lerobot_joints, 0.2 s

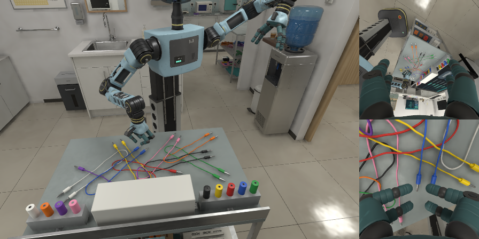R joints -34 33 26 130 43 -102 159, 270 -390 69, 0 1 -100, -90 -44 -1, 20, tips 19 -18 109, 19 18 109, -19 18 109, -19 -18 109. L joints 147 51 -124 86 -37 93 31, 452 227 486, -1 -41 -91, 100 -3 0, 112, tips 19 66 131, 19 -66 131, -19 -66 131, -19 66 131. Torso joints 807. Base. Camera 991 -684 734, -66 49 -57, 60 80 -1
{"right_j1.pos": -34.1, "right_j2.pos": 33.4, "right_j3.pos": 25.7, "right_j4.pos": 130.1, "right_j5.pos": 42.5, "right_j6.pos": -102.0, "right_j7.pos": 158.8, "right_grip.pos": 18, "right_thumb_x.pos": 18.6, "right_thumb_y.pos": -18.0, "right_thumb_z.pos": 109.4, "right_index_x.pos": 18.6, "right_index_y.pos": 18.5, "right_index_z.pos": 109.1, "right_middle_x.pos": -18.6, "right_middle_y.pos": 18.1, "right_middle_z.pos": 109.1, "right_ring_x.pos": -18.6, "right_ring_y.pos": -18.5, "right_ring_z.pos": 109.4, "left_j1.pos": 146.7, "left_j2.pos": 51.2, "left_j3.pos": -124.5, "left_j4.pos": 86.3, "left_j5.pos": -37.1, "left_j6.pos": 93.4, "left_j7.pos": 30.6, "left_grip.pos": 100, "left_thumb_x.pos": 18.6, "left_thumb_y.pos": 66.1, "left_thumb_z.pos": 131.0, "left_index_x.pos": 18.6, "left_index_y.pos": -66.1, "left_index_z.pos": 131.0, "left_middle_x.pos": -18.6, "left_middle_y.pos": -66.1, "left_middle_z.pos": 131.0, "left_ring_x.pos": -18.6, "left_ring_y.pos": 66.1, "left_ring_z.pos": 131.0, "t1.pos": 806.5, "forward.pos": 0.0, "left.pos": 0.0, "turn_left.pos": 0.0}

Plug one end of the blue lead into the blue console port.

{"right_j1.pos": -33.8, "right_j2.pos": 31.7, "right_j3.pos": 23.9, "right_j4.pos": 128.5, "right_j5.pos": 39.7, "right_j6.pos": -100.6, "right_j7.pos": 160.5, "right_grip.pos": 18, "right_thumb_x.pos": 18.6, "right_thumb_y.pos": -18.6, "right_thumb_z.pos": 109.9, "right_index_x.pos": 18.6, "right_index_y.pos": 18.2, "right_index_z.pos": 108.9, "right_middle_x.pos": -18.6, "right_middle_y.pos": 18.8, "right_middle_z.pos": 109.3, "right_ring_x.pos": -18.6, "right_ring_y.pos": -18.8, "right_ring_z.pos": 109.6, "left_j1.pos": 146.7, "left_j2.pos": 51.2, "left_j3.pos": -124.5, "left_j4.pos": 86.3, "left_j5.pos": -37.1, "left_j6.pos": 93.3, "left_j7.pos": 30.6, "left_grip.pos": 100, "left_thumb_x.pos": 18.6, "left_thumb_y.pos": 66.1, "left_thumb_z.pos": 131.0, "left_index_x.pos": 18.6, "left_index_y.pos": -66.1, "left_index_z.pos": 131.0, "left_middle_x.pos": -18.6, "left_middle_y.pos": -66.1, "left_middle_z.pos": 131.0, "left_ring_x.pos": -18.6, "left_ring_y.pos": 66.1, "left_ring_z.pos": 131.0, "t1.pos": 806.5, "forward.pos": 0.0, "left.pos": 0.0, "turn_left.pos": 0.0}
